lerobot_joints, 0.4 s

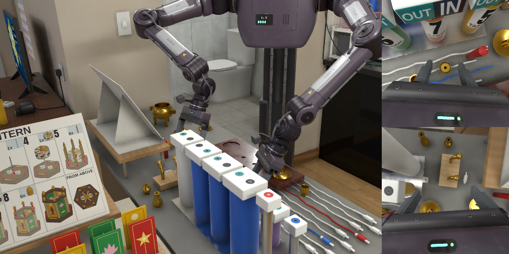R joints 71 54 -112 114 -56 -49 -7, 412 -257 151, 37 -21 -91, -50 -87 0, 110. L joints 70 21 -125 77 -15 -7 -96, 496 7 65, 24 -43 -87, -87 -50 1, 56. Torso joints 879. Base. Camera 1552 199 733, -86 -33 -39, -34 94 -5
{"right_j1.pos": 71.5, "right_j2.pos": 54.3, "right_j3.pos": -112.0, "right_j4.pos": 113.9, "right_j5.pos": -55.7, "right_j6.pos": -49.5, "right_j7.pos": -7.1, "right_grip.pos": 100, "left_j1.pos": 70.3, "left_j2.pos": 20.6, "left_j3.pos": -125.2, "left_j4.pos": 77.1, "left_j5.pos": -15.1, "left_j6.pos": -7.4, "left_j7.pos": -95.9, "left_grip.pos": 51, "t1.pos": 878.9, "forward.pos": 0.0, "left.pos": 0.0, "turn_left.pos": 0.0}

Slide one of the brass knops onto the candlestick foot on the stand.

{"right_j1.pos": 71.5, "right_j2.pos": 54.3, "right_j3.pos": -112.0, "right_j4.pos": 113.8, "right_j5.pos": -55.7, "right_j6.pos": -49.4, "right_j7.pos": -7.1, "right_grip.pos": 100, "left_j1.pos": 68.2, "left_j2.pos": 19.4, "left_j3.pos": -125.7, "left_j4.pos": 74.3, "left_j5.pos": -13.4, "left_j6.pos": -7.3, "left_j7.pos": -96.9, "left_grip.pos": 51, "t1.pos": 878.8, "forward.pos": -0.2, "left.pos": 0.1, "turn_left.pos": 0.0}
